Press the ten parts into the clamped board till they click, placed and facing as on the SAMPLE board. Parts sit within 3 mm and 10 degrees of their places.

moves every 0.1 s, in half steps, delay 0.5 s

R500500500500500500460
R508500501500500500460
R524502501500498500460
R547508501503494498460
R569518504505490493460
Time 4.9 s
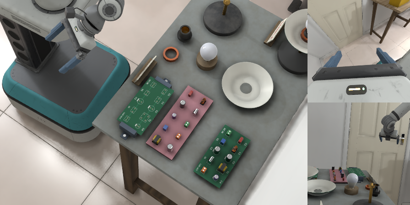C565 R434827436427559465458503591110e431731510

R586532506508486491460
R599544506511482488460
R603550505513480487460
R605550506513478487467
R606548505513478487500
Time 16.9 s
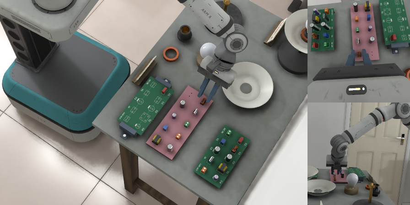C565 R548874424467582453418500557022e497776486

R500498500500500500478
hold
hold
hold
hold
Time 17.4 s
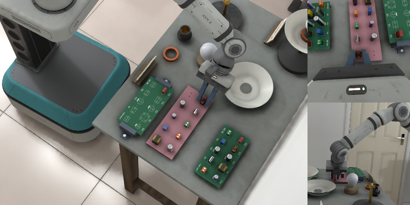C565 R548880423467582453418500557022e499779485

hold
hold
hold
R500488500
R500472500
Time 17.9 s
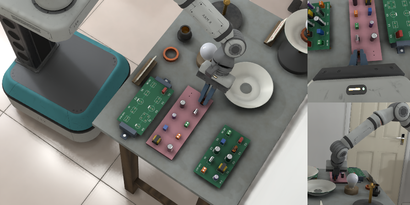C565 R548880423467582453418500557008e499779485

R496452501
R490436500
R472428500499500498500
R452428500
R426448500
R409474501
R400492500
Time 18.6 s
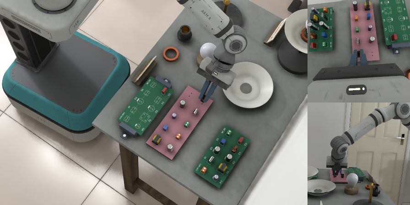C565 R548873424467582453418500557008e497776486

R402502499
R410518500
R426534500
R452544500
R477546500501500502500
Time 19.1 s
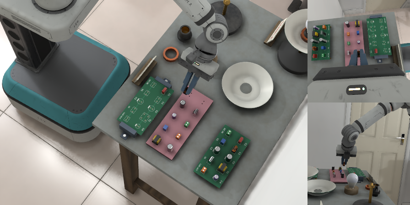C565 R530860423468582452417501556008e484760489

R493538501
R498526501
R500510500
R500502500
hold
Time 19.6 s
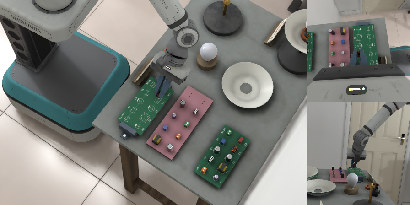C565 R511867423468582452418501557008e475753488

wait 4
R498508501
R498516501
R500518500
R502514499
R500508500
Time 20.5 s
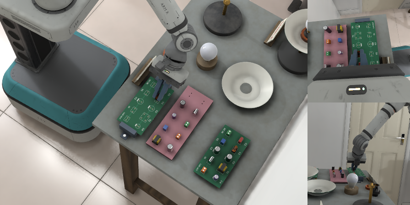C565 R511872423468582453418500557008e477755486

hold
hold
R499510498
R499518498
R498520497
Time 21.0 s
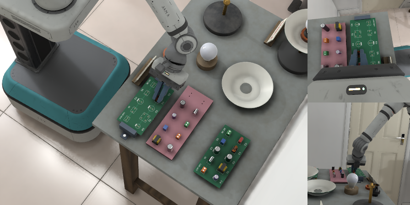C565 R511876424468582453418500557008e479757485

R498518497
R499508498
R500498500
hold
R500496500
hold
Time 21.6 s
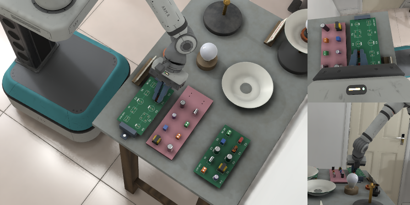C565 R511876424468582452417501556008e479757485

hold
R500496500498500501510
R500496500500500503508
hold
R500496500500502500500
hold
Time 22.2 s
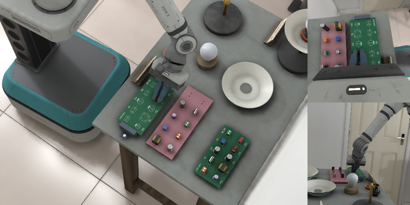C565 R511876424468582452417500557008e479757485

R498502501500500500500
R498494501
R500480500
R509466493
R522458480
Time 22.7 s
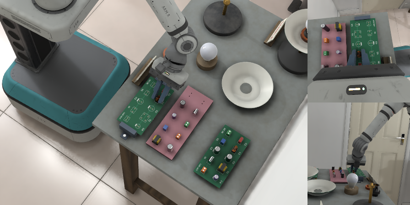C565 R511875424467582453418500557016e479757485

R543464464
R562478446
R574494436498500501509
R574502436
R562512446
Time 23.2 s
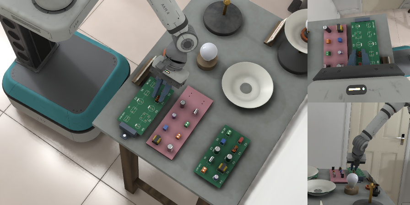C565 R511872423467582452418500557016e477756486

R546522458
R529528475
R513526490
R502516499
R500506500
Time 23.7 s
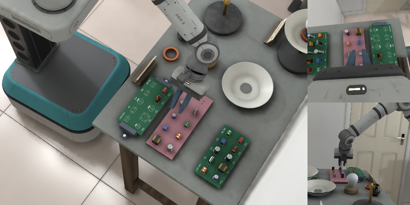C565 R527867409466581452418500557024e484765480

hold
hold
hold
hold
R500516500
